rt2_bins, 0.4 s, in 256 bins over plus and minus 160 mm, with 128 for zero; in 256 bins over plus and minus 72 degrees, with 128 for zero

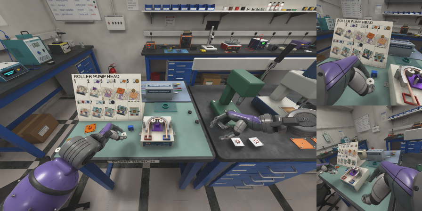R 386 -237 184, -19 68 -71, 96 27 0, 26, tips 15 18 124, 15 75 125, 6 44 74, -10 40 66. L 432 174 92, 30 -51 -81, -86 -50 0, 8, tips 15 -31 124, 15 -63 125, 7 -44 68, -10 -40 60. Base. Head 0 41. Camera 135 0 545, 75 0 -66, 0 -100 0

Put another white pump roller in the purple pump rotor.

0 128 128 128 128 128 128 186 128 128 128 128 128 128 128 128 128 128 128 128 147 69 161 128 128 127 255 128 128 128 128 128 128 128 128 125 128 127 126 128 128 128 128 128
